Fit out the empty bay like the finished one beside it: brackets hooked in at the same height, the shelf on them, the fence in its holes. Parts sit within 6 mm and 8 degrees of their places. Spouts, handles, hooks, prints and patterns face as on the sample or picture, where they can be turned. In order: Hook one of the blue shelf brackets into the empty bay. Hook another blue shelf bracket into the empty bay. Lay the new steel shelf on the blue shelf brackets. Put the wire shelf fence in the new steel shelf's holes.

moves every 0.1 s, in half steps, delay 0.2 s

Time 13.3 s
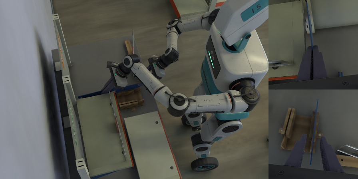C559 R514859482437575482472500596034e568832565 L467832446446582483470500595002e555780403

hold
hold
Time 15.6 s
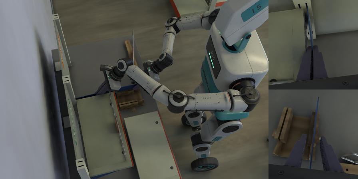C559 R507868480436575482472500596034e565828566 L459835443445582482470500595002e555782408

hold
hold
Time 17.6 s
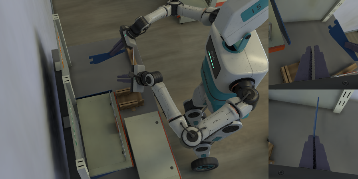C559 R469837520437576482472500596002e563807583 L492820462439563548505443582007e572794367

R427468570 L580518489536510505540e590546432
R427474555 L584524481536508505540e602540436
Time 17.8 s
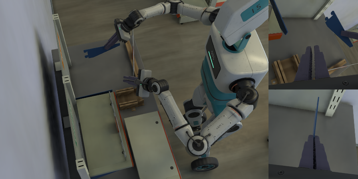C559 R463834526437576481472500596002e563806583 L498820462439557555508435576007e575797363

R430482534 L586526475536506505540e611528440
R437490513 L591530467538506505531
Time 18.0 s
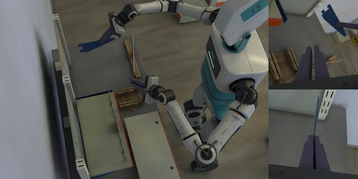C559 R453831535437576481472500596002e559802580 L509823459440545567513423563018e591804352

R448496498 L591532461536504504500
R468498494 L590532455534502504500
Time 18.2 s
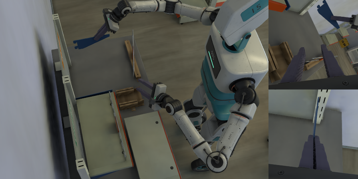C559 R447830537437576481472500596002e557801578 L516826457440537572515417554047e597805349

R486500495 L585534452534500504500
L581538445532496503500
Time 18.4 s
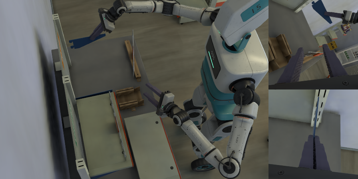C559 R442830536437576482472500596002e554800574 L526829452441526576516411543049e611806344

L576540442531494501500
L573544439529492501500
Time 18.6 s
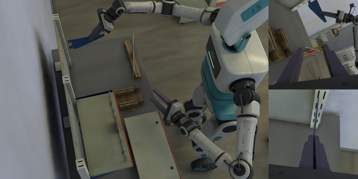C559 R441830536437575482472500596002e552799572 L537834444439513578517406529049e625799339

L568548432525488502500
R500498500 L560552427523484501500
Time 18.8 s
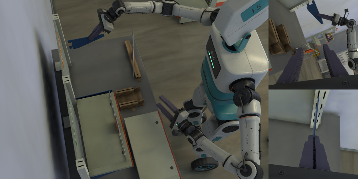C559 R441830536437575482472499596002e552799572 L543838439437507578516404521049e628797338

L551556424521480501500
L544560419518476500500
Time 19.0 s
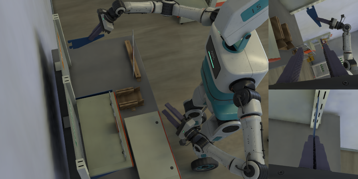C559 R441830536437575482472500596002e553799572 L551843431433500575516402514049e632795337

L537562415516474498500
L527564411514470497500
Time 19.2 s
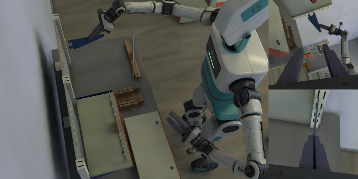C559 R441830536437575482472500596002e552799572 L556849423428494569515401507049e635795338

L519566409511466495500
L513566410507464494500
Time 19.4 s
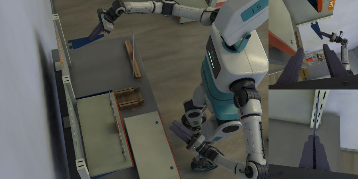C559 R441830536437575482472500596002e552799572 L560856413421491561513401503049e636798338

L506562414503464495500
L501552428503468495500
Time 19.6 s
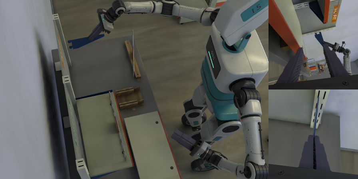C559 R441830536437575482472500596002e552799572 L562864400412491547510401501049e637803339

L498538449501476496500e494522508
L499522469499486496500
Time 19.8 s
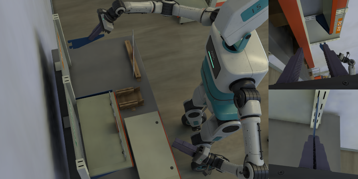C559 R441830536437575482472500596002e552799572 L562870392407492536509400501049e637806341

L499510488500494498500
hold
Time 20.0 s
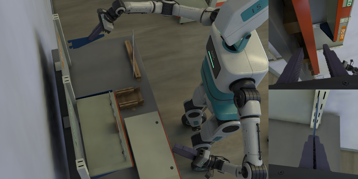C559 R441830536437575482472499596002e552799572 L562872389405493531508400502049e636807341

hold
L498500500
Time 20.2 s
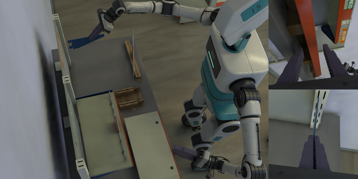C559 R441830536437575482472499596002e552799572 L562873388405494530507400502049e636808341

hold
R500498498 L496500501
R493496496498500500500 L483498506
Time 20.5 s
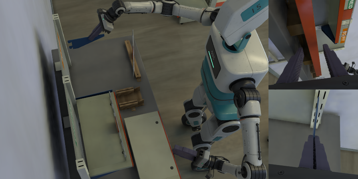C559 R441830536437575482472499596002e552799572 L562873388405494530507400502049e636808341

R484494494 L462498513500498500500
R480496495 L441498519
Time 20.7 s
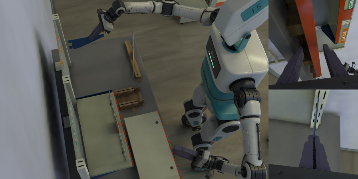C559 R441830536437575482472500596002e552799572 L561873388405494530507400502049e636808341

R483498496 L428496524
R484498496 L435494520
